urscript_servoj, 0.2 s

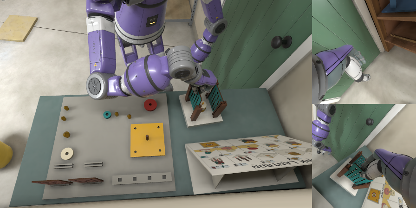R joints 74 24 -44 114 69 -89 -17, 433 13 1001, 7 -1 -100, 12 99 0, 0, tips 15 39 125, 24 55 125, 8 51 125, -10 43 56. L joints 31 35 -96 62 -17 -55 158, 168 302 471, -5 -6 -100, -64 -77 8, 40, tips 15 -19 124, 21 -74 125, 4 -74 125, -12 -75 122. Torso joints 450. Base. Camera 682 -299 1572, -41 22 -89, 43 90 2
servoj([1.2845, 0.4204, -0.7632, 1.9877, 1.2049, -1.5486, -0.2961]) # right
rq_move(255) # right
set_thumb([0.015, 0.039, 0.125]) # right
set_index([0.024, 0.055, 0.125]) # right
set_middle([0.008, 0.051, 0.125]) # right
set_ring([-0.010, 0.043, 0.056]) # right
servoj([0.5428, 0.6083, -1.6707, 1.0785, -0.3041, -0.9543, 2.7536]) # left
rq_move(149) # left
set_thumb([0.015, -0.019, 0.124]) # left
set_index([0.021, -0.074, 0.125]) # left
set_middle([0.004, -0.074, 0.125]) # left
set_ring([-0.012, -0.075, 0.122]) # left
set_torso([0.450])
set_base([0.000, 0.000, 0.0000])

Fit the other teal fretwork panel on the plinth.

servoj([1.2347, 0.4325, -0.7841, 1.9776, 1.1706, -1.5030, -0.3359]) # right
set_thumb([0.013, 0.059, 0.117]) # right
set_index([0.022, 0.048, 0.122]) # right
set_middle([0.005, 0.038, 0.117]) # right
rq_move(148) # left
set_middle([0.004, -0.075, 0.125]) # left
